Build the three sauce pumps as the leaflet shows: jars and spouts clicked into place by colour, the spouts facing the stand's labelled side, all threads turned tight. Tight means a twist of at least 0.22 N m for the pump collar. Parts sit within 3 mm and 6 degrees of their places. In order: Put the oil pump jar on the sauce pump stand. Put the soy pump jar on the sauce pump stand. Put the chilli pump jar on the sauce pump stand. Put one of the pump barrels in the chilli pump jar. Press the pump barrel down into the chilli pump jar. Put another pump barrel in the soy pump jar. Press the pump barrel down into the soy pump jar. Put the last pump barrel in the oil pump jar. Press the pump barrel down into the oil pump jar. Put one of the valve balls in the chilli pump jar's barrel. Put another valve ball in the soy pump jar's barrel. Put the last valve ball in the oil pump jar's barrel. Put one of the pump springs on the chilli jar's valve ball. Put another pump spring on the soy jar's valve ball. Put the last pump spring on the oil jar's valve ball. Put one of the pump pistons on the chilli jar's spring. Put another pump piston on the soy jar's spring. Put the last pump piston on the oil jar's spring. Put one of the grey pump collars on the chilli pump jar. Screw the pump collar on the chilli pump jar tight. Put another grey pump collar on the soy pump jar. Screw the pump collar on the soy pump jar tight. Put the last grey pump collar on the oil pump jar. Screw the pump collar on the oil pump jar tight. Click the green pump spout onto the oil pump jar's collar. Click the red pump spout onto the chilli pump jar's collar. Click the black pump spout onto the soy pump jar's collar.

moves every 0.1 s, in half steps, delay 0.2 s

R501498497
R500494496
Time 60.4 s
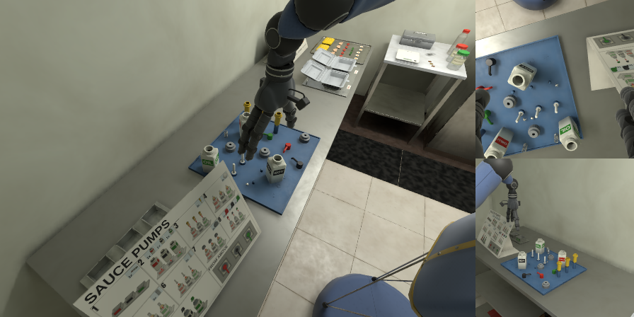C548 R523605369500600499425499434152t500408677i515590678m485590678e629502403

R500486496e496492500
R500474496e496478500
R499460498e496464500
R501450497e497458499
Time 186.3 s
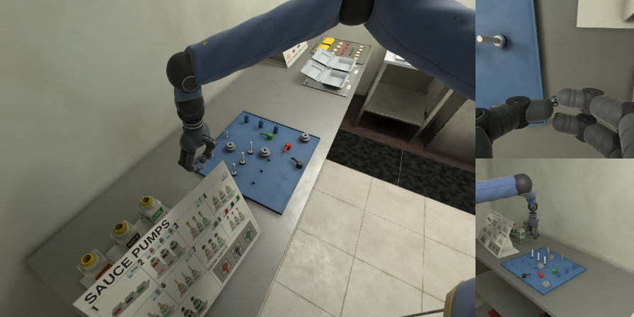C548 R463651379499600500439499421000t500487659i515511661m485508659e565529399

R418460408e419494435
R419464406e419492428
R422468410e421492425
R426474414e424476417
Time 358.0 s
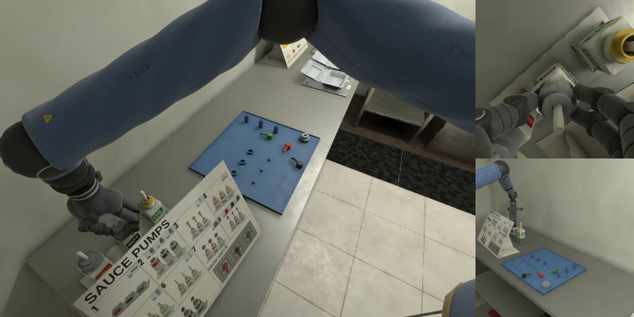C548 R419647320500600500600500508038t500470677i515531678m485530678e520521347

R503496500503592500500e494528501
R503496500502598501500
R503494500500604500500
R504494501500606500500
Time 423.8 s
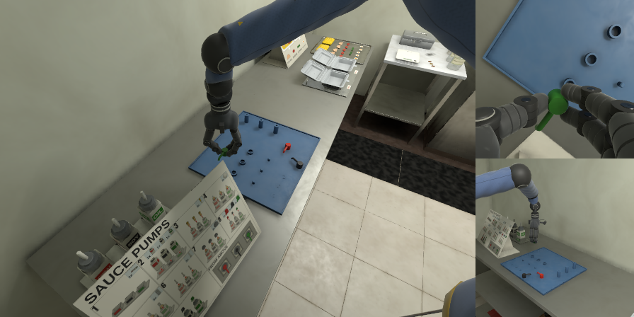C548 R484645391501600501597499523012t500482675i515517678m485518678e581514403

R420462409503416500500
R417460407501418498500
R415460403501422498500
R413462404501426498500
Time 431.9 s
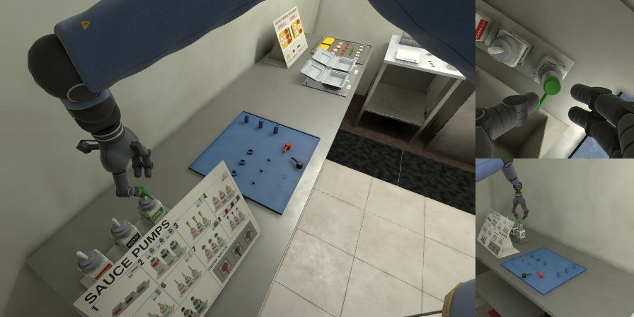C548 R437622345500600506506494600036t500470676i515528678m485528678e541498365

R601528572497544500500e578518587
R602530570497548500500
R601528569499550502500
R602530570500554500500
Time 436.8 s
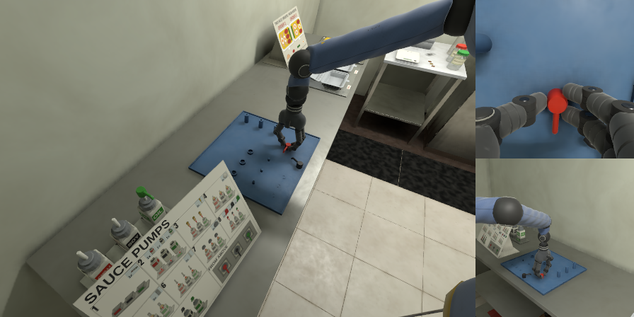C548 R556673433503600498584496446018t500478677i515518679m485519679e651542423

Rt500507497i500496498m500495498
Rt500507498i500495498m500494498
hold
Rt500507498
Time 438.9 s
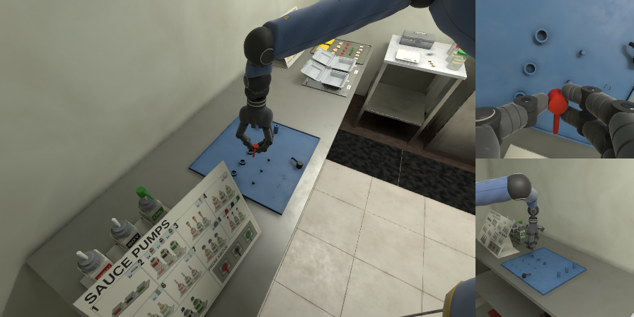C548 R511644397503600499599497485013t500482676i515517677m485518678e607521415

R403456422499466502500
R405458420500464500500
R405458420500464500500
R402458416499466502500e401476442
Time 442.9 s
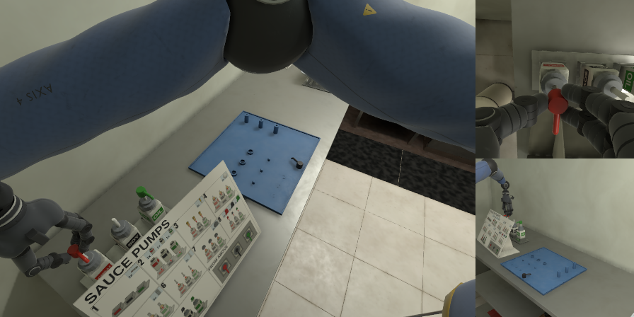C548 R406631298503600504551495586013t500482676i515517677m485518678e510518319

hold
R503498500
hold
hold
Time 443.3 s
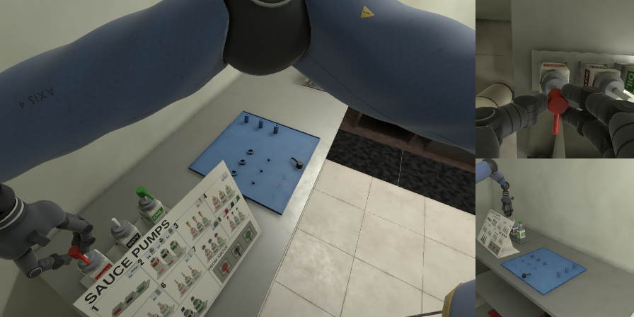C548 R406631298503600504551495586013t500482676i515517677m485518678e510518319

hold
R504498498
hold
R504498498
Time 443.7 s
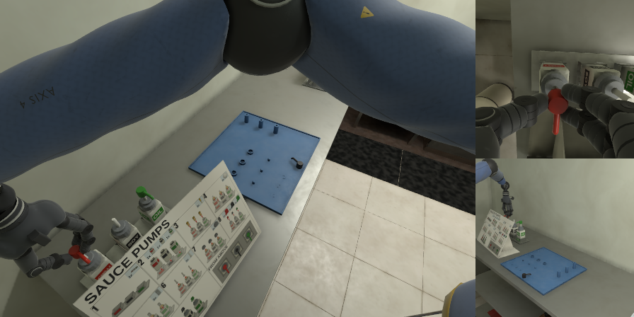C548 R406631298503600504551495586013t500482676i515517677m485518678e510518319

hold
hold
R501504498
R501510498
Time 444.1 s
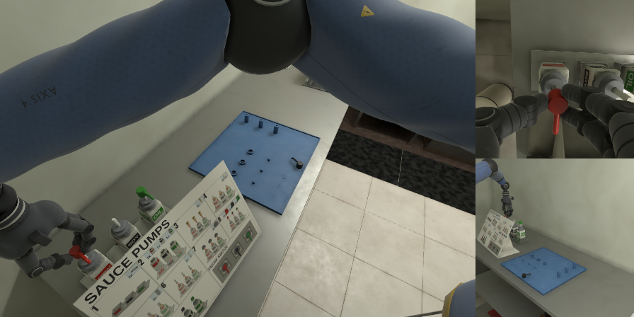C548 R407631298503600504551495586013t500482676i515517677m485518678e510518319

R504516498
R504516498
R504518498
R501522498
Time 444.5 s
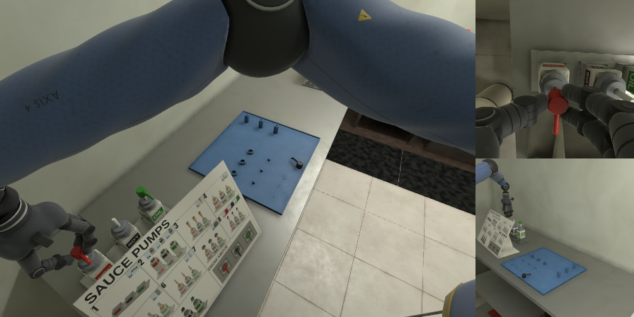C548 R407633298502600504551495586013t500482675i515517677m485518678e510519319

hold
hold
R504510498
R504500498
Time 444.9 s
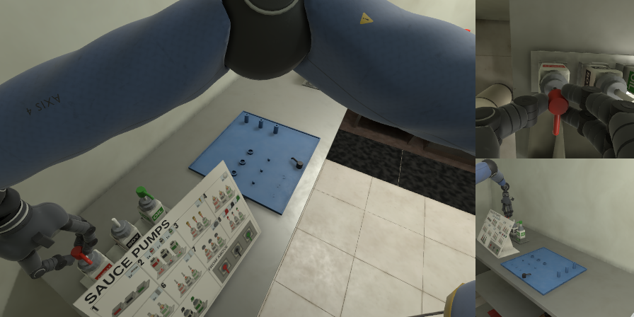C548 R406633298502600504551495586012t500483675i515517677m485518677e509520319

R501492498
R504482498
R504478498
R504478498
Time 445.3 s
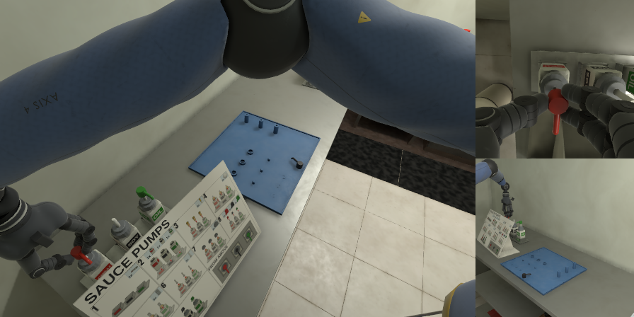C548 R406632298503600504551495586013t500482675i515517677m485518678e510518319

hold
R502492497
hold
hold
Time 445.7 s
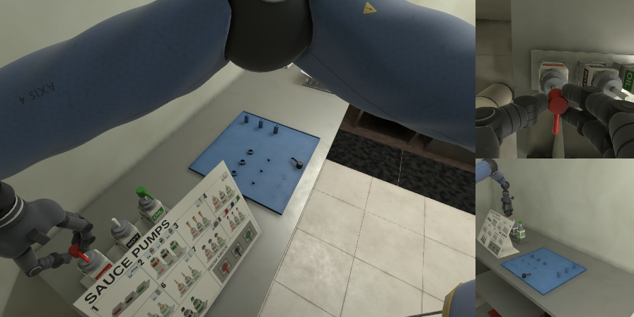C548 R407630298503600504551495586013t500482676i515517678m485518678e510517319

hold
R503502500t500521491i500484493m500483493
R501510498t500515494i500488495m500487495
R502514497t500511496i500491497m500490497
R502516497t500509497i500493498m500492498
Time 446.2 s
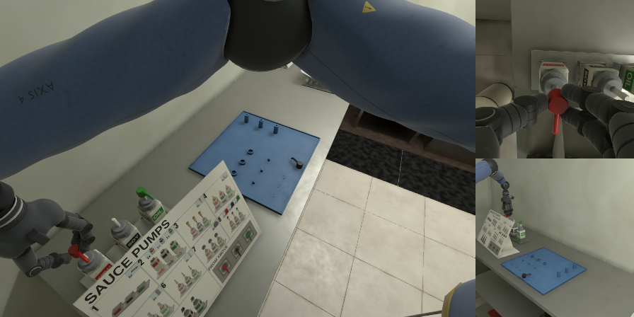C548 R407631298503600504551495586013t500482676i515517678m485518678e510517319

Rt500508497i500495498m500493498
Rt500506498m500494498
Ri500496498m500495498
Rt500505498i500496499
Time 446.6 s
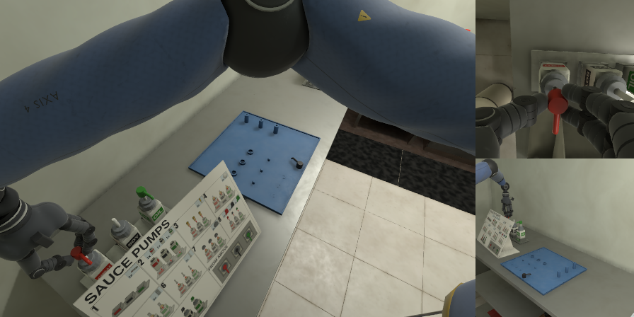C548 R406633298503600504551495586014t500481676i515518678m485519678e510519319

Rt500504499i500497499m500496499
Rt500501500i500499500m500499500
Rt500499500i500501500m500501500
Rt500498500i500502500m500502500
Rt500497500i500503500m500503500
Rt500496500i500504500m500504500
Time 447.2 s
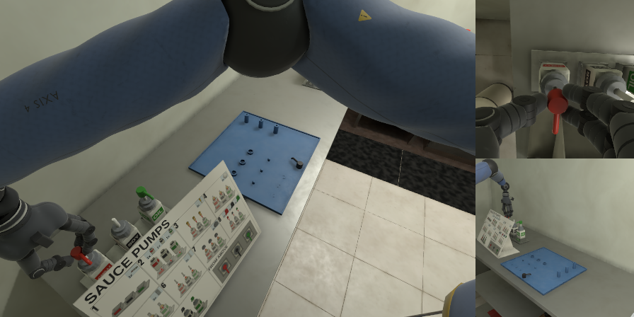C548 R406633298503600504551495586017t500480676i515519678m485520678e510519319

Rt500494500i500506500m500506500
Rm500504500
hold
hold
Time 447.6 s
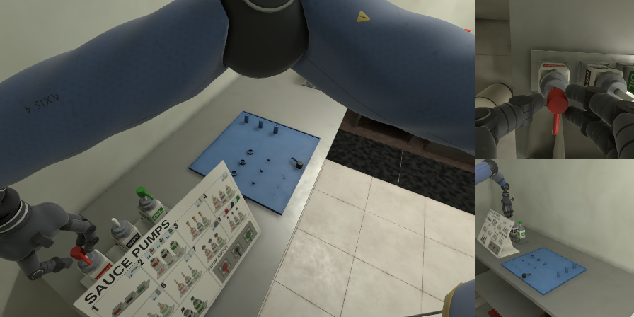C548 R407633298503600504551495586028t500474677i515524678m485525678e510519319

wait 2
Rt500498500i500503500m500502499
hold
Rt500498500m500502500
hold
R503488500
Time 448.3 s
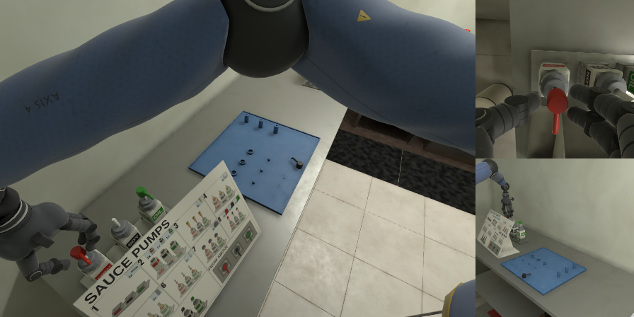C548 R407633298503600504551495586035t500471677i515528678m485528678e510519319

R503472500
R508454506
R518442516500502500500
R537444538
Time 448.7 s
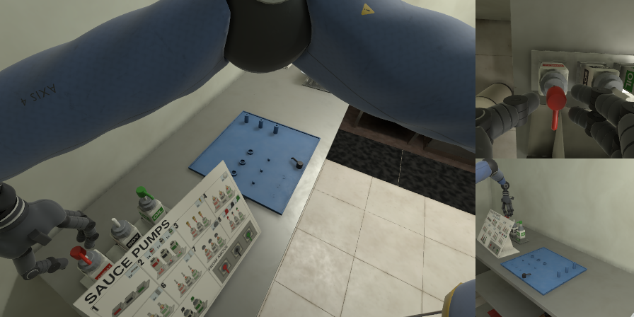C548 R407629298503600504551495586036t500470677i515529678m485528678e511516320

R561462566500504500500
R578482587500506500500
R586494597498506499500
R588502597498506499500
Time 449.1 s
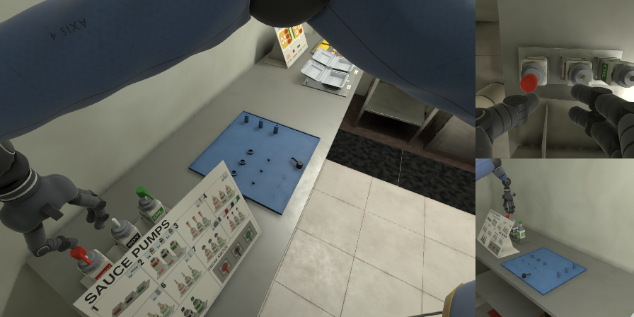C548 R418621311502600504554495584036t500470677i515529678m485528678e520507336

R587504596498506499500
R586504593501508498500
R586504593501508498500
R588506590500508497500e572496585
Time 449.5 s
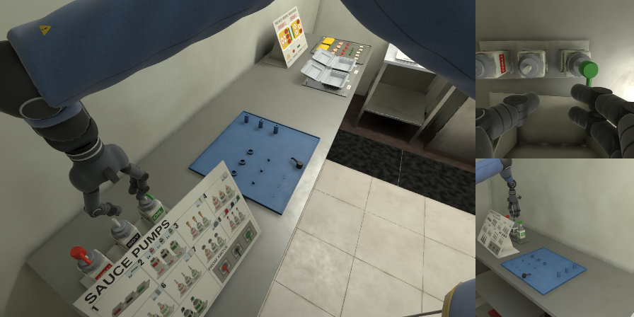C548 R436622331502600504557496582036t500470677i515529678m485528678e535503360

R591508589498510499500e576498583
R594510586500510500500
R596514583500510500500
R598516579500510497500
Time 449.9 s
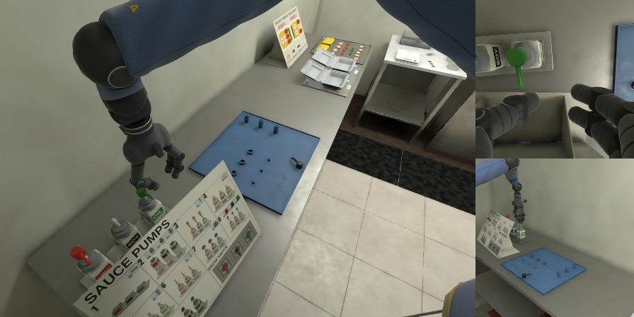C548 R455624350502600503563497578036t500470677i515529678m485528678e552502379

R601520576500510497500
R602522570501508498500e589510565
R605524567500508500500e593512563
R608526562500510500500e595518560
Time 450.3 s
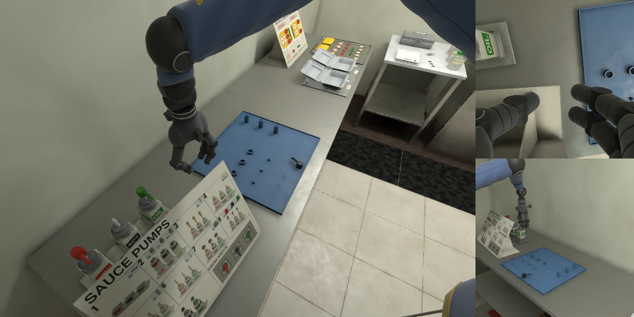C548 R475629367502600503568497573036t500470677i515529678m485528678e571504394

R610530559498510499500e596526558
R611532554500510497500e597528554
R610532549501510498500e600526549
R612538545501510498500e601532544
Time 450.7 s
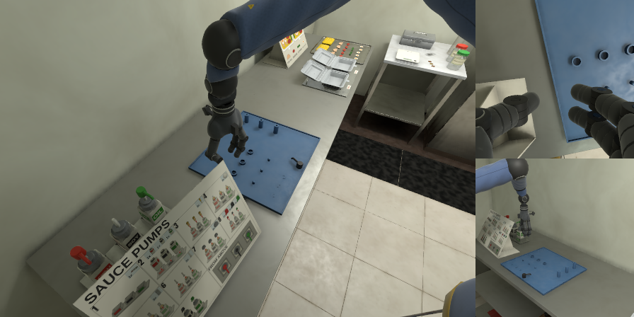C548 R498635380502600502573497569036t500470677i515529678m485528678e593507406

R613538541500508500500e602536540
R614538539500508500500e607536536
R614538537500508500500e607538532
R615542538500508497500e610542529
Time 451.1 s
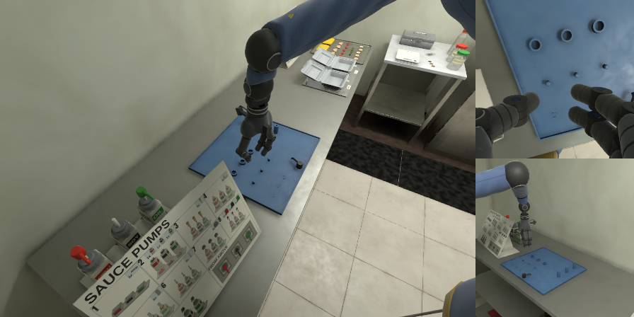C548 R522644389502600502577498564036t500470677i515529678m485528678e615513415

R614542537500508497500e609546523
R614542537501506498500e615546518
R611540534500506500500e612550511
R597538529e606558509
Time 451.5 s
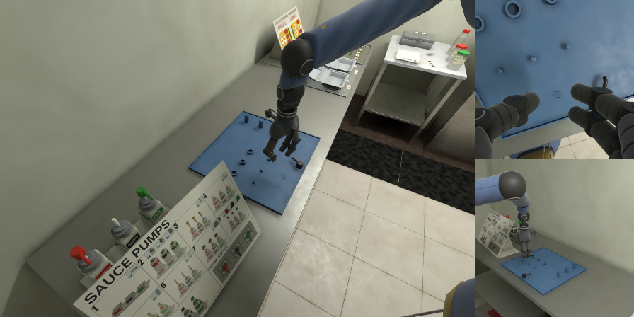C548 R546653397502600501580497560036t500470677i515529678m485528678e639522420

R579534524501504498500e590574508
R556530518e565568505
R535524510501502498500e545548502
R517514504e522526501
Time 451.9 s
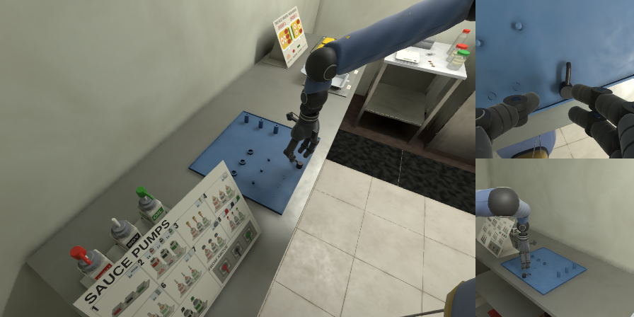C548 R563661403502600501582498557036t500470677i515529678m485528678e658535421

hold
hold
hold
hold
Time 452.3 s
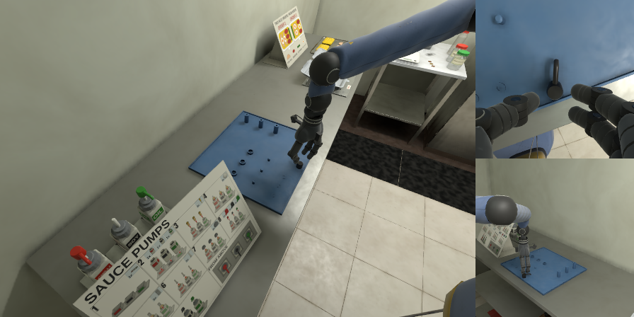C548 R565663404503600501582497557036t500470677i515529678m485528678e661538421

hold
R498496496
hold
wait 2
R502510497t500501500m500499500
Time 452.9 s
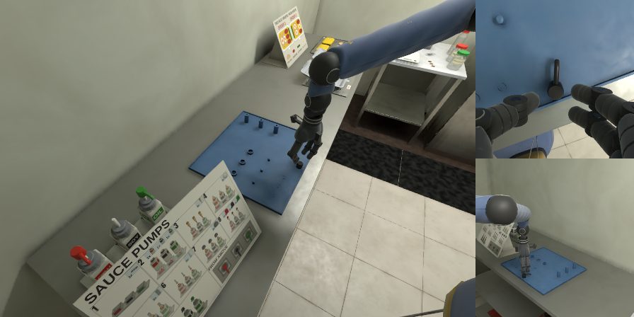C548 R564663404503600501582497557036t500470677i515529678m485528678e660538421

R502524497i500499500
R501538498
R501542498e499528504
R500532497500500503500e503532502
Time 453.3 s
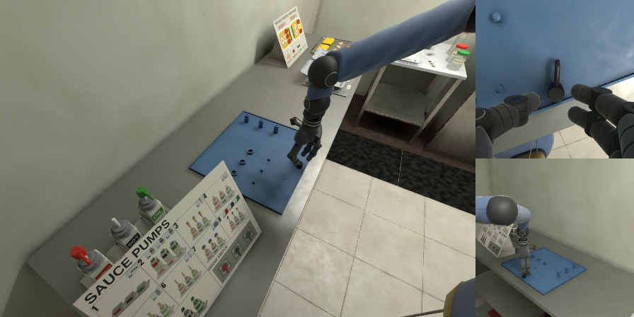C548 R565668404503600501582497557034t500471677i515528678m485528678e659540422

R502520497e512526501
R502508497e510516500
hold
Rm500501500
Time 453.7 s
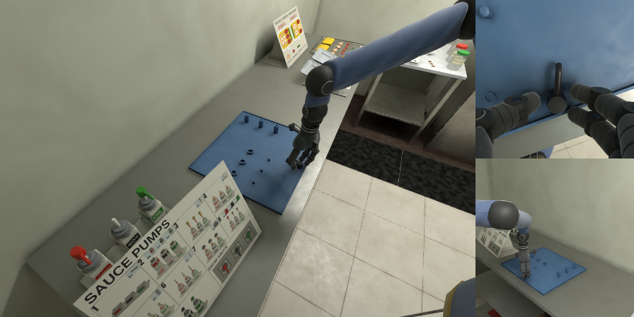C548 R565673404502600501582497557034t500471677i515528678m485527678e659544422

hold
Rt500504500i500496500m500497501
R500498497t500505500i500495500m500497501
Rt500505500i500495500m500496501
Rt500505500i500495500m500495500
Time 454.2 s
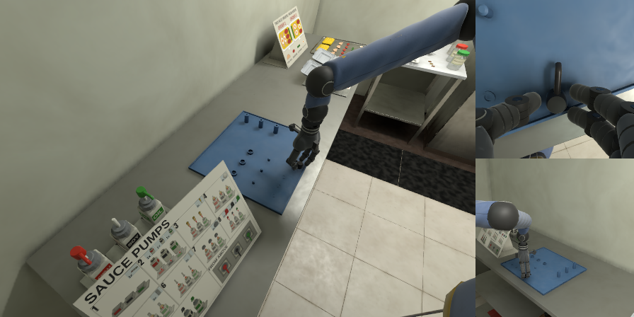C548 R565673404502600501582497557029t500474676i515525678m485527678e659544422

Rt500505500i500495500m500495500
Rt500505500i500495500m500495500
Rt500505500i500495500m500495500
Rt500499500i500501500m500495500
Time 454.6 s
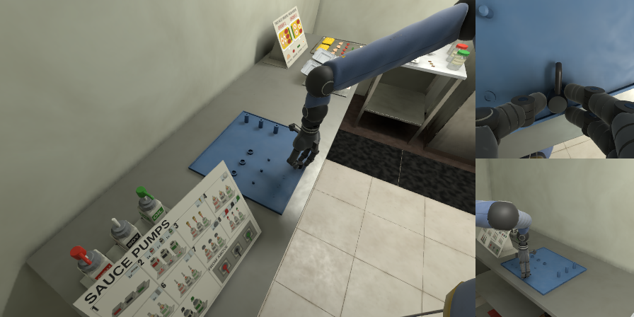C548 R565673404502600501582497557019t500480677i515520678m485523678e659544422

Rt500499500i500501500m500495500
Rm500495500
Rt500504499i500497499m500499500
Rt500508497i500494498m500497498
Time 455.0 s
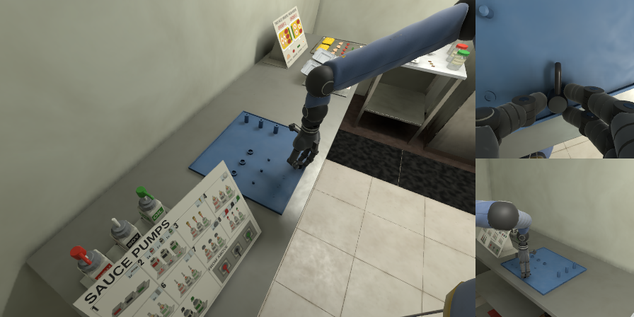C548 R565673404502600501582497557019t500479677i515520678m485520678e659544422

Rt500511496i500492497m500494498
Ri500492497
Rm500493498
hold
